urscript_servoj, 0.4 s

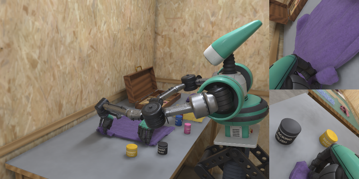R joints 85 19 -96 95 87 -41 -16, 413 138 20, -1 6 -100, 3 100 6, 0, tips 16 45 122, 20 58 126, 3 55 124, -12 51 122, -28 53 109. L joints 76 24 -62 45 95 -64 -83, 682 156 26, 27 5 -96, -7 100 3, 0, tips 18 -44 121, 21 -60 126, 5 -56 125, -12 -52 121, -27 -54 109. Torso joints 224. Base. Camera -141 1411 690, 44 -86 -26, -89 -46 2
servoj([1.4821, 0.3254, -1.6817, 1.6513, 1.5164, -0.7226, -0.2759]) # right
rq_move(255) # right
set_thumb([0.016, 0.045, 0.122]) # right
set_index([0.020, 0.058, 0.126]) # right
set_middle([0.003, 0.055, 0.124]) # right
set_ring([-0.012, 0.051, 0.122]) # right
set_little([-0.028, 0.053, 0.109]) # right
servoj([1.3295, 0.4247, -1.0865, 0.7833, 1.6496, -1.1210, -1.4518]) # left
rq_move(255) # left
set_thumb([0.018, -0.044, 0.121]) # left
set_index([0.021, -0.060, 0.126]) # left
set_middle([0.005, -0.056, 0.125]) # left
set_ring([-0.012, -0.052, 0.121]) # left
set_little([-0.027, -0.054, 0.109]) # left
set_torso([0.224])
set_base([0.000, 0.000, 0.0000])

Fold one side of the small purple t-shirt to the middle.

servoj([1.4387, 0.4433, -1.6320, 1.7409, 1.5561, -0.6463, -0.3625]) # right
set_thumb([0.019, 0.070, 0.109]) # right
set_index([0.020, 0.037, 0.117]) # right
set_middle([0.004, 0.048, 0.121]) # right
servoj([1.3894, 0.3996, -1.1275, 0.8322, 1.5783, -1.1553, -1.3405]) # left
set_thumb([0.019, -0.069, 0.108]) # left
set_index([0.020, -0.040, 0.118]) # left
set_middle([0.005, -0.048, 0.121]) # left
set_base([0.000, 0.000, 0.0001])
